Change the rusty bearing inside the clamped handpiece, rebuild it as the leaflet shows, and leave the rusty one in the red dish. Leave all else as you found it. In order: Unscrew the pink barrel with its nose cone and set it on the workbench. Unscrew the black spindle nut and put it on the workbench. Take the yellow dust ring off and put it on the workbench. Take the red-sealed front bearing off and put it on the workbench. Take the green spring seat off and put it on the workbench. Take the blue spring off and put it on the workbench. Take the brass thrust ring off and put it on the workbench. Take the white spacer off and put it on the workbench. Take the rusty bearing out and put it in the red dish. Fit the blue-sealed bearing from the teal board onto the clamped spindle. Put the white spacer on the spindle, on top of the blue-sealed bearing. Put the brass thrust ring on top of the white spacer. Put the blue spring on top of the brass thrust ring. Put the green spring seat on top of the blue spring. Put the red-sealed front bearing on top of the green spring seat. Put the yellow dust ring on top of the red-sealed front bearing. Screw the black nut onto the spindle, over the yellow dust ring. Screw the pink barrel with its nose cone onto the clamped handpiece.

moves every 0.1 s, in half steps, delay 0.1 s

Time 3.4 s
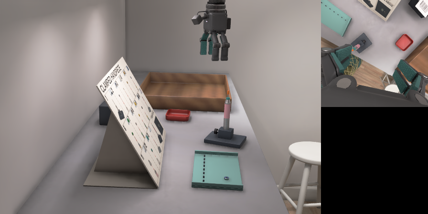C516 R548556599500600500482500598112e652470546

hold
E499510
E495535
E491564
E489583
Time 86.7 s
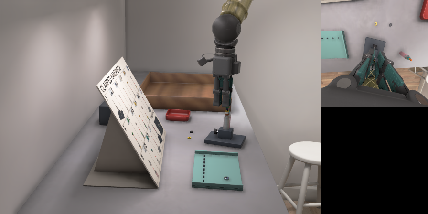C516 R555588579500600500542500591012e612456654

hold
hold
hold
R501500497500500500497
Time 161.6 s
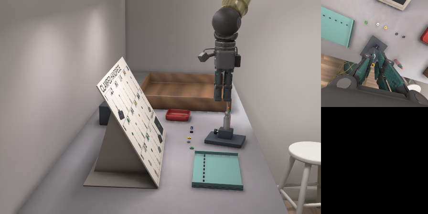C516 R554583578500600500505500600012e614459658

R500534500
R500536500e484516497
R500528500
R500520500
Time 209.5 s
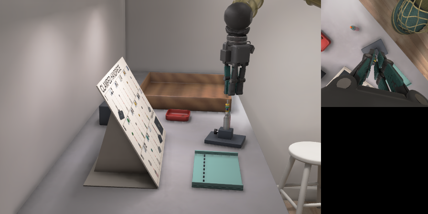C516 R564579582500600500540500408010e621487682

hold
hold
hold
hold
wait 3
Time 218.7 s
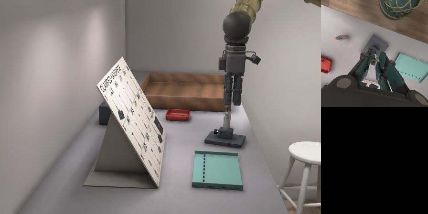C516 R562585577499600500494500400019e615485676

hold
R499500496500520500500
R498500492500558500500
R497500490500588500500e493490490
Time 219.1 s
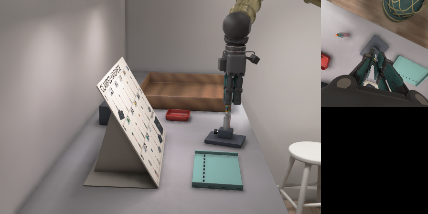C516 R562585577500600501499501400010e614484676

R494500489499600503500
R494500489499602503500
R493500492501602502500e493480483
R491500492501604502500e493482485
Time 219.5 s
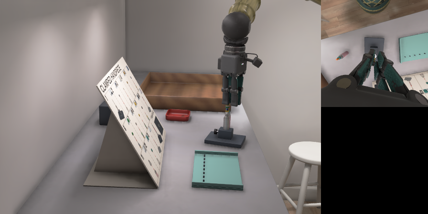C516 R561585575500600500434500425010e613480673

R490498495501602502500e495480485
R491498497501602502500e495478483
R489498499501604502500e497478484
R490498501501604502500e500474485
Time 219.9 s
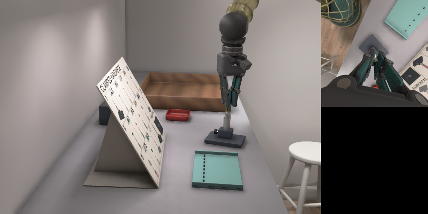C516 R559586574500600500400500493010e611476669

R490498503501606502500e500476485
R494498506501608502500e501476485
R494498508501606502500e503474484
R496498508500606500500e503472484
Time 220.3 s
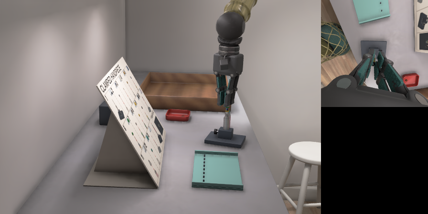C516 R557586575500600500426500568010e611472666

R499498509500606500500e505472484
R501498510503608501500e507470483
R503498510503608501500e507468481
R505498509500606500500e507466481
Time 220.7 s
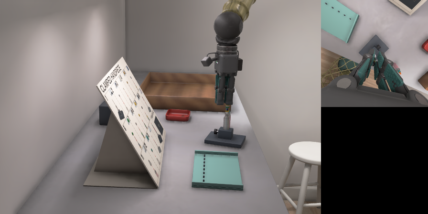C516 R555586577500600500488500599010e613466663

R507498508500606500500e507464477
R508498506500606500500e508460472
R510498505500606500500e509458468
R511498503501606502500e507454462
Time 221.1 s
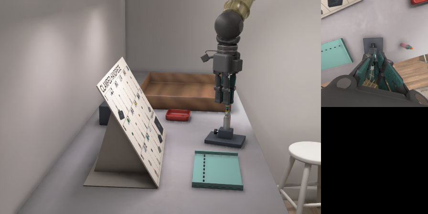C516 R557586580500600500572500570010e614458659

R513498500501604502500e508454458
R508498498500570500500e505468469
R503498497500528500500
hold
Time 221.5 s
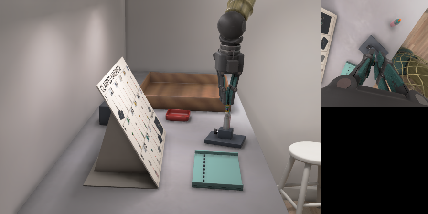C516 R559586581499600501599501510010e616449651

hold
R499498496498498501510
R499498496498498501509
hold
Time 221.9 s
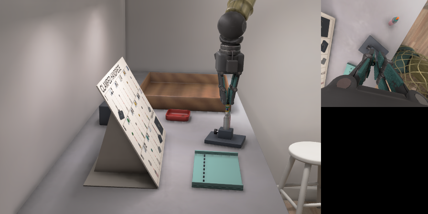C516 R559586581499600500600501504015e616449650

hold
R500500500500498500500
R497500499502464499500
R492500496501420497500e492538534
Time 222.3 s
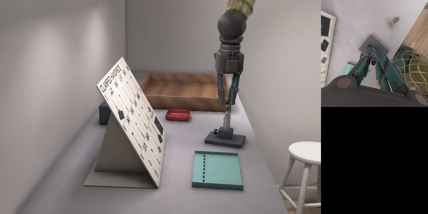C516 R559586580499600500600501505019e616449651

R490500495499398498500
R492502494499394498500e491548538
R493500492500394500500e491544532
R494498489500394500500e491538526
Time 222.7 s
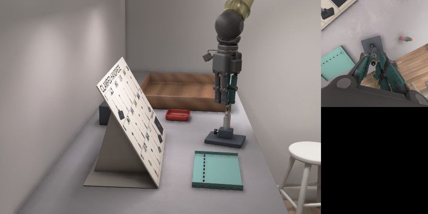C516 R557586580500600500573500568019e614458658

R498498488500392500500e491534519
R500502487500392500500e491534518
R500500487499394498500e490532516
R503500489501394497500e492530515
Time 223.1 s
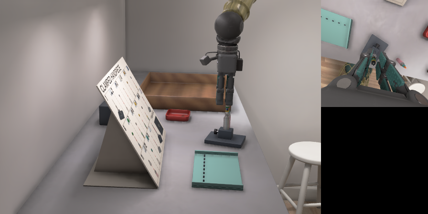C516 R556585578500600500510500599019e613466663

R505500490500394500500e496526514
R509500489500394500500e498524513
R510498491500394500500e498524513
R510500493499394498500e499524515
